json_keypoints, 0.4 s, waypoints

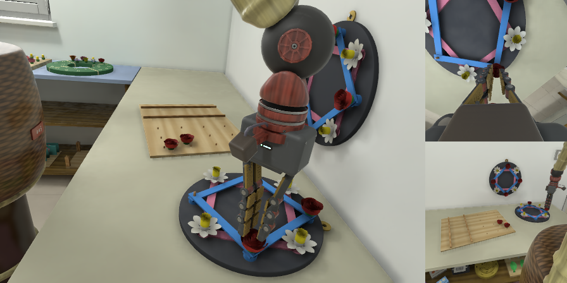R 663 -346 865, 0 0 -100, 66 -75 0, 16. Base. Camera 513 -656 1161, 18 89 -42, 98 -15 10
{"arm": {"points": [663.5, -345.7, 984.9, 651.4, -332.5, 864.9, 674.9, -359.2, 864.9]}, "base": [0.0, 0.0, 0.000]}

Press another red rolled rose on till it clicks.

{"arm": {"points": [662.5, -345.4, 968.6, 650.4, -332.3, 848.6, 674.0, -359.1, 848.7]}, "base": [-0.1, 0.0, 0.000]}
